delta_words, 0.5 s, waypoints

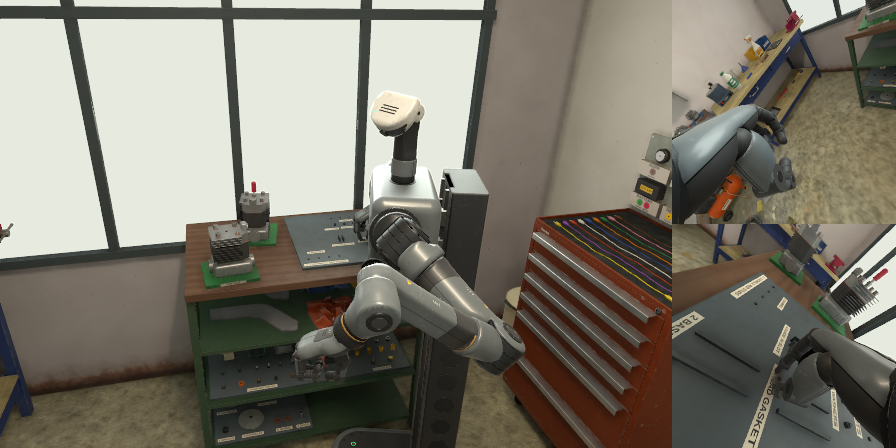R 129 927 1844, 1 100 1, -98 1 -18, 3, tips 16 31 124, 24 58 125, 6 43 75, -13 40 67. L -19 672 739, 0 100 0, 97 0 -26, 10, tips 18 -28 107, 26 -65 109, 6 -44 75, -13 -40 67. Camera 957, 1 43 90, 100 -2 0

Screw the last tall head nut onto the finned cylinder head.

R left 2 up 12 tipaway 0 close 3t501511497i499489496m500500496r500500496 L right 0 open 1t500500500i500500500m500500500r500500500
